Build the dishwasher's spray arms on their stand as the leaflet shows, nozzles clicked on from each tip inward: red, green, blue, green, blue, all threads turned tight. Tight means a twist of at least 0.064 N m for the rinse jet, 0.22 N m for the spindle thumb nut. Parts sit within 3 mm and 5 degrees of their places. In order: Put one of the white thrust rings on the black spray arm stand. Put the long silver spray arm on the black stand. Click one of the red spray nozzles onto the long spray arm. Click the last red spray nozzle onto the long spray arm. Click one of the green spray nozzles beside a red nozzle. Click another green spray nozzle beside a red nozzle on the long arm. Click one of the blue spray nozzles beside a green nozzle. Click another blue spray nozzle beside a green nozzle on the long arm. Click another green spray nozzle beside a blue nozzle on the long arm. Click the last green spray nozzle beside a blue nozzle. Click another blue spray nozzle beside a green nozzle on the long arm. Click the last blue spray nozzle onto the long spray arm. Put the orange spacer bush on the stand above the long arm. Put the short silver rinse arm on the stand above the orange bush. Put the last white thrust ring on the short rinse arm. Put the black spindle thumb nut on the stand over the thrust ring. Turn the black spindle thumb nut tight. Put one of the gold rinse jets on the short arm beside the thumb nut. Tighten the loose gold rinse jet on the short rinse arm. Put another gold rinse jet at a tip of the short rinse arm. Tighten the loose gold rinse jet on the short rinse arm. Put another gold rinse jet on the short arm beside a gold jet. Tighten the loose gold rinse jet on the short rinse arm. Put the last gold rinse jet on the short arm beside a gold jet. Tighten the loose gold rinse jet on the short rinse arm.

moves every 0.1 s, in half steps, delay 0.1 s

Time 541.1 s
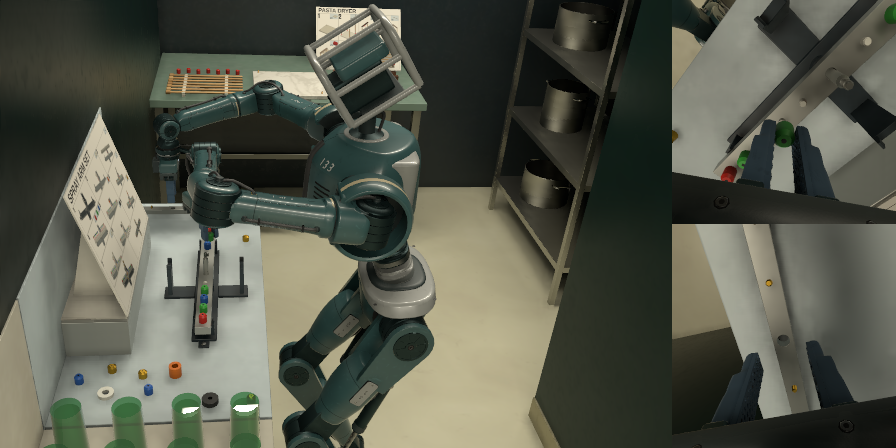C530 R395744703500600500513500401040e462676734 L433728625501600500421501439016e451664553

L494506499500500502500
L499502496
hold
hold
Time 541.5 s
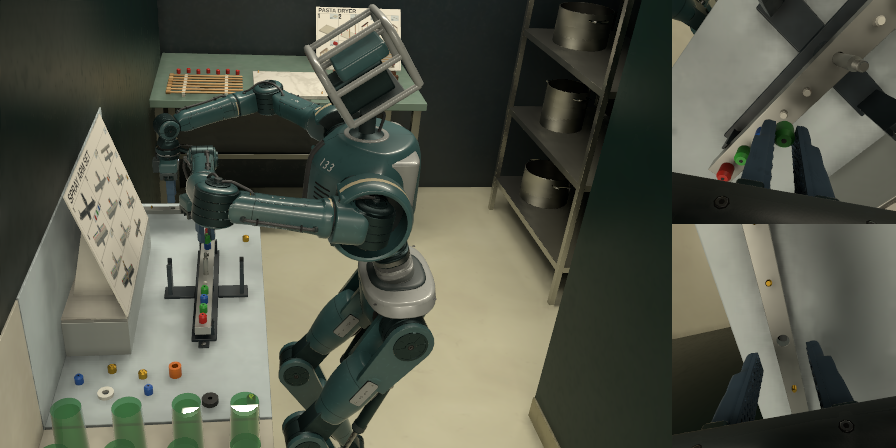C530 R395744703500600500513500401040e462676734 L432730625500600500420500439016e451664554

L500516500
L500532502e497512506
L500536502e497514506
L500532500e499510504
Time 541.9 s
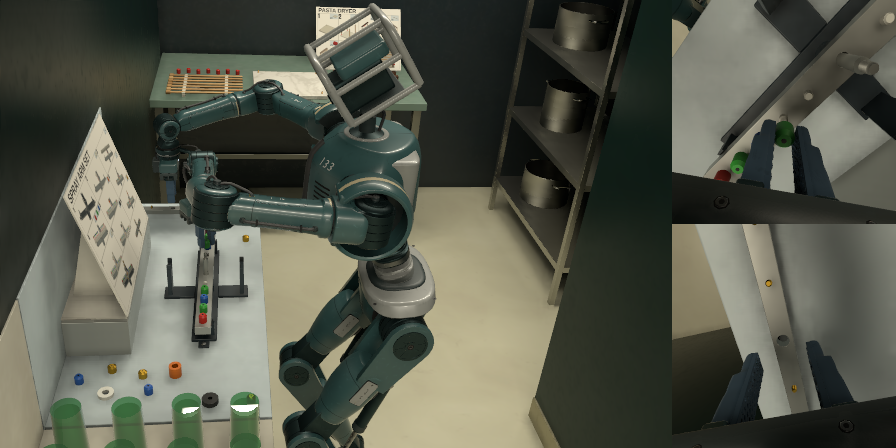C530 R395744703500600500513500401040e461675734 L432735625500600500421500439016e451667554

L502526500e500510502
L502518500
L500516502
L500518500
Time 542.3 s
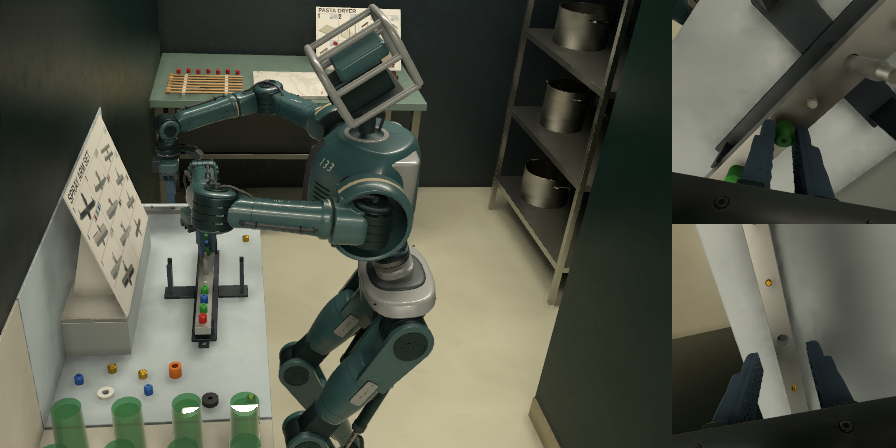C530 R395744703500600500513500401040e462676734 L432739626500600500421500439016e451669555

L500518500
L500524500
L500524500
hold
